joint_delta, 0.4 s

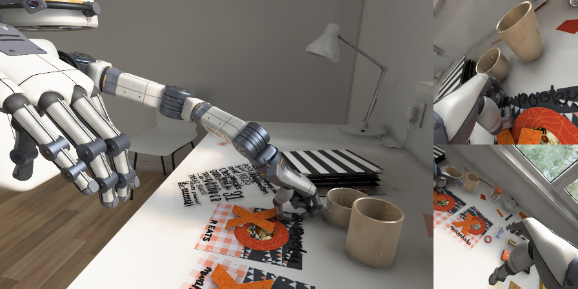R joints 92 75 -59 124 -98 92 -133, 400 -250 1020, 0 1 -100, 100 0 0, 96, tips 15 -12 123, 21 106 124, 4 106 125, -13 107 122, -28 104 102. L joints 71 12 -82 49 38 -64 68, 633 106 753, 0 1 -100, -94 -35 0, 11, tips 17 -28 107, 18 -64 108, 6 -44 67, -10 -41 60, -22 -40 54. Torso joints 478. Camera 595 -440 1132, -24 91 -34, 97 25 -3

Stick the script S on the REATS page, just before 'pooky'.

L495495500490497507500489t500498499i501504498m500500500r500500500l501500499
